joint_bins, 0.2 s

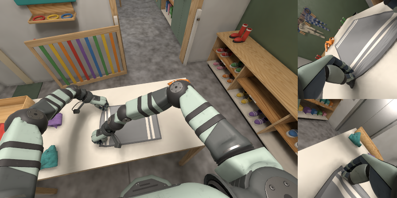R joints 84 -3 60 83 20 2 -92, 390 172 14, 0 5 -100, 5 100 5, 0, tips 13 37 102, 15 49 105, 3 47 104, -10 44 102. L joints 84 18 37 40 -4 -58 -108, 587 156 15, 1 -5 -100, 6 100 -5, 0, tips 12 -31 105, 18 -43 106, 3 -41 106, -10 -38 102. Torso joints 748. Base. Head -12 54. Camera 126 -14 692, 57 -12 -81, -21 -98 0

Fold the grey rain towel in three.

128 128 128 128 128 128 128 0 128 128 128 128 127 127 128 128 128 128 128 128 128 128 128 128 128 128 128 1 128 125 126 128 130 127 128 128 128 128 128 128 128 128 128 128 128 128
